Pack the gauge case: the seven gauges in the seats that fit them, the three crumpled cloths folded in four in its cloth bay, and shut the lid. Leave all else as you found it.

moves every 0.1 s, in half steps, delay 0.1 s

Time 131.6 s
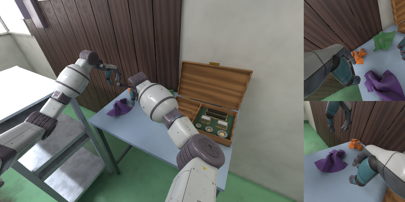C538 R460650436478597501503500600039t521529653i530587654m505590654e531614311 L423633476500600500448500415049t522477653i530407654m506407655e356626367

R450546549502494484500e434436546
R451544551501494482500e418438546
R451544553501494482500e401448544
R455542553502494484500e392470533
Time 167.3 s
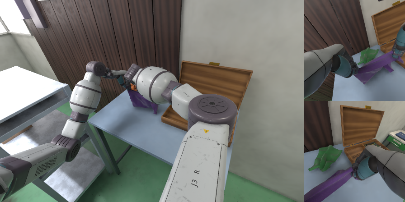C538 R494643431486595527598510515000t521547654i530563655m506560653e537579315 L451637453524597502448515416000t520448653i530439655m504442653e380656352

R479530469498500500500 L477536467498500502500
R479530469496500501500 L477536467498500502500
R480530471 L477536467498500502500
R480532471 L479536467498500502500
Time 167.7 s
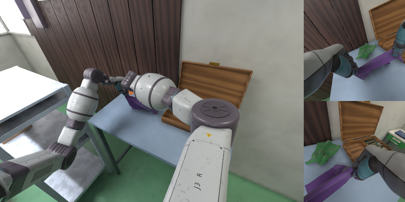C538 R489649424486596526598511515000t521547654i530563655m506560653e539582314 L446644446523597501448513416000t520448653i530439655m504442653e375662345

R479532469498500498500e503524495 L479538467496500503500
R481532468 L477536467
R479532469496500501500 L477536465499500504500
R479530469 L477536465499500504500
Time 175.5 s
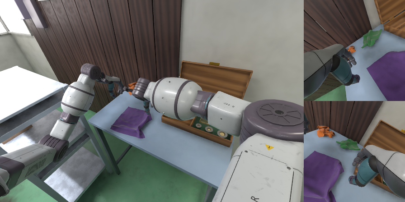C538 R490645408489599506548500588039t522528653i530588654m506587655e563571297 L430646453500600500447500415039t521471653i530412654m506412654e366653352

R483520476499468496500t500505499i500497499m500498499 L494520456500508500500t500495499i500503500
R481520478499466496500t500500501i500499500m500499500 L494518456500508500500t500501500i500500501
R483522478499466496500t500502500m500499500 L492518457500508500500t500498500i500501500m500501500
R481522478499466496500t501508498i500495499m500497499 L492520457498508500500t501493499i500505499m500503500
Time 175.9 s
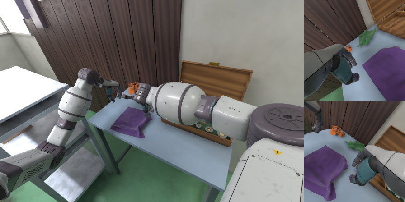C538 R486648403491599504528498596032t522532653i530585654m506584654e565572294 L429649444500600500442500418031t521467653i530416655m506415654e362658346

R481520476500468498500t500501500i500499500m500500501 L494520456498508500500t500501500i500501499m500501500
R481520476500468498500t500498500m500501500 L494518456498508500500i500499500
R483520478499466496500 L494518456500508500500
R483518478499466496500 L494520458500508500500
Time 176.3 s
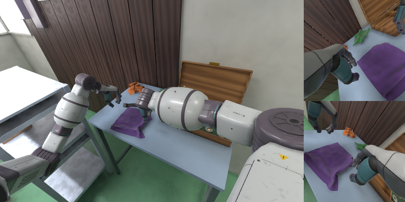C538 R483653398493600502504498600029t522534653i530583654m506584655e568573292 L428653435500600500438500422029t522466653i530417654m506417654e358662340

R481520478500466498500 L494520456498508500500
R481520478500468498500 L494518456498508500500
R481522478499468496500 L494518456498508500500
R483520478499466496500 L494520456498508500500
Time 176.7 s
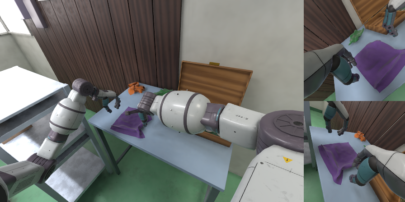C538 R479657394496600501480498598032t521532653i530584654m506585654e569574291 L427657426500600500433500425032t521468653i530416654m506416654e353666333

R481520478499466496500 L492520459500508500500
R483518478499468496500 L494520458500508500500
R485516482500474498500e496490503 L495516464498508500500e490514473
R490510487500482498500 L496510474
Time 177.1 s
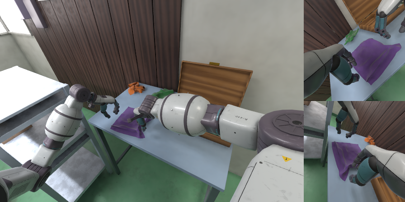C538 R475661389500600501457499590032t521531653i530584654m506585654e569573291 L425661417500600501429500429032t521468653i530416654m506416654e348669326

R495506493498490500500 L498506488
hold
hold
R500500502500500500500 L500500500
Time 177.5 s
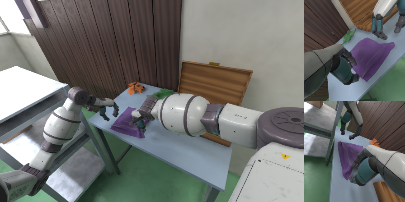C538 R474662387500600500449500586032t521531653i530584654m506585654e568572291 L425662414500600500428500431032t521468653i530416654m506416654e348670324

R500502500t500501500m500499500 L500500498500502500500t500499500i500501500m500501500
R500506498500496500500t500502500m500499500 L499506494500506500500m500500501
R501514496500490500500t500507499i500497500m500498500 L496514488500512500500t501492499i500505499m500502500
R501524496500482500500t500500501i500501500m500501500 L494522483500520500500t500498500i500501500
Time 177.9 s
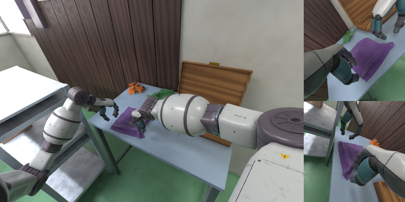C538 R474663387500600500448500585030t522533653i530584654m506584654e569572291 L425663413500600500426500433030t521467653i530417654m506416655e347670323

R501530494500478500500t500504500i500497500m500498500 L493528477500526500500t500496499i500503499m500503499
R503534492500476500500t500497500i500501500m500500501 L492532475500530500500t501491498i500506499m500505499
R503534494500476500500t500498500e498512502 L494534475500530498500t500501500i500499500m500501500
R501534494498484500500e491498509 L495534480500522498500t500497500i500501500m500501500
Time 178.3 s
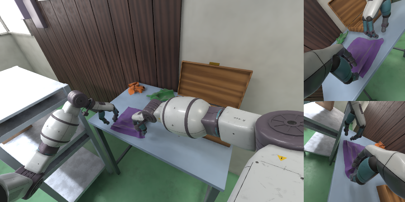C538 R474668386500600500437500577026t522536653i530582654m506583654e568575291 L423668409499600500416500446021t522462652i530421653m506420654e343670320

R500530498e488490512 L496536488500512500500t499507502i500496501m500497501
R500526500e491496509 L497532496
R500522500500500500500m500500499e497504505 L500526498
hold
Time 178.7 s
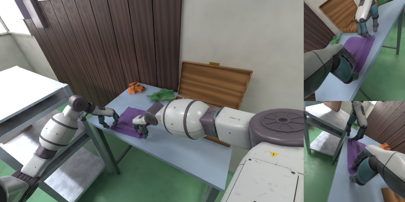C538 R475675385500600500431501573030t521533653i530583654m506583655e566575293 L423676406500600500411500455026t521465653i530419654m506419655e340671315

R502502500 L502502500
L500500500
hold
hold
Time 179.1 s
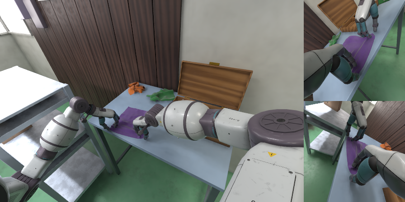C538 R475676385500600500431500573030t521533653i530583654m506583654e567575293 L423677406500600500411500455027t521466653i530419654m506418655e341672315

hold
R500504500 L500502500
R500506500 L500504500
R500506500 L500506500
R500504500 L500506500
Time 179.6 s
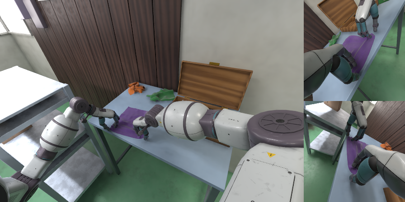C538 R475677385500600500431500573030t521533653i530583654m506583654e566575293 L423677406500600500411500455027t521466653i530419654m506418655e340672315

R500506500 L500506500
Ri500500501 L500506500
L500508500
hold
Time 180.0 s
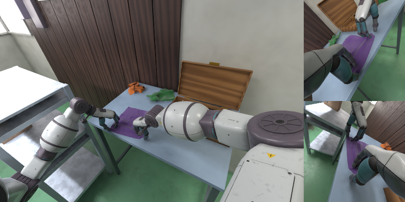C538 R475677385500600500431500573030t521533653i530582655m506583654e566576293 L423678406500600500411500455027t521466653i530419654m506418655e340672315

hold
Rt500501500i500498500 Lt500498500m500502500
Rt500505500i500495500m500496500 Lt500495500i500503500m500505500
R500506500i500494500 Lm500505500
Rt500504500i500494500m500496500 L500506502t500495500i500504500m500505500
Rt500504500i500494500m500496500 L502506502t500494500i500504501m500505500
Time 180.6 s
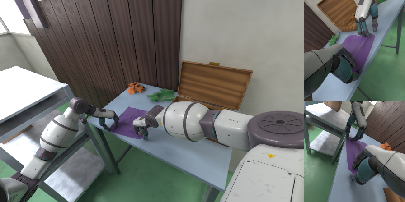C538 R474677385500600500431500573023t521536653i530579655m506580654e567576293 L422678406499600500411499455022t521464653i530421654m506422655e340672315

Rt500504500i500494500m500496501 Lt500494500m500505500
Rt500504500i500494499m500496500 L502506502t500494500i500505500m500505500
Rt500504500i500493499m500495500 Lt500493500i500507500m500505500
Rt500504500i500498499m500495500 Lt500493500i500507500m500506500
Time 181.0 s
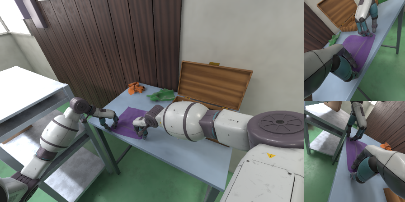C538 R474677385500600500431500573012t522541653i530573655m506575654e566576293 L423678406500600500411500455011t521459654i530426655m506429655e340672315

Rt500504500m500495500 L500506502t500492499i500507499m500506499
Rt500504500m500495500 Lt500491499i500508499m500506500
Rt500505500m500495500 Lt500492499m500505500
Rt499505500i500501501m500495500 Li500506499m500505500
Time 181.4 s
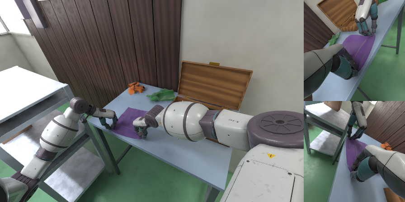C538 R475677385500600500431500573004t522545653i530571654m506569654e566576293 L423678406500600500411500455000t521453654i530434655m506436655e340672315

Rt499505500m500495500 Lt501492498m500502499
Rt500506500i500501500m500495500 Lt502479493i499514495m500505497
Rt500506500m500495500 Lt504466486i499522491m501509495
Rt500506498i500497499m500498499 Lt505462482i498526488m501510494
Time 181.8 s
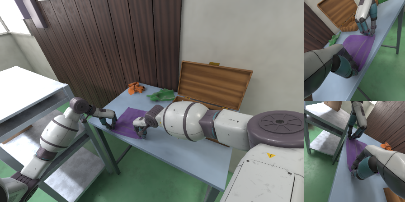C538 R475677385500600500431500573000t521550654i530571654m506564655e566576293 L423678406500600500411500455000t520450654i530435655m506440653e340672315

Rt502518493i500488497m501494497 Li500526488
Rt503529486i499479492m501491494 Lm501509495
Rt504531485i499478491m501489494 L500504500t506467484
Rt504528486 L500506500
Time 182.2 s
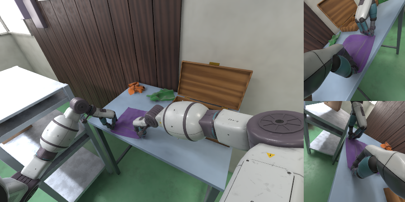C538 R474677385500600500431500573000t521558651i530568654m506560653e566576293 L423678406500600500411500455000t520445652i530439654m506439653e340672315

hold
hold
hold
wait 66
R500496500500504500500 L500496500
